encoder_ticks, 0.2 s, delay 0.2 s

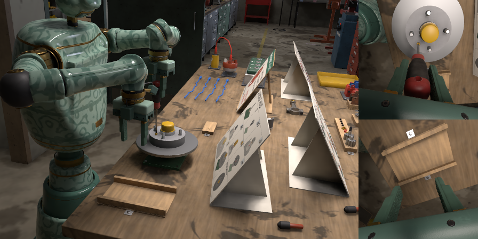R joints 109 67 -96 114 -121 114 -71, 428 -325 211, 1 0 -100, 99 -16 1, 56. L joints 104 0 -78 85 -127 126 112, 418 -69 272, -1 -3 -100, 94 -35 0, 33. Torso joints 341. Base. Camera 780 -1226 684, -22 90 -39, 97 25 4
3287,2805,961,3345,667,3342,1245,56,3232,2051,1155,3012,601,3476,3318,33,341,0,0,2048

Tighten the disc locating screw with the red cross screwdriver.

3287,2804,961,3344,667,3343,1243,55,3274,2047,1098,2988,691,3414,2891,23,341,0,0,2048
